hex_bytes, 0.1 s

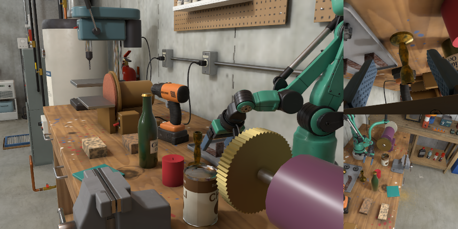R 120 267 785, -24 77 60, -93 0 -36, 60. Camera 376, 0 23 97, 100 0 0

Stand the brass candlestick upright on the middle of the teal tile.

7CE7FB83B8047E27F735E
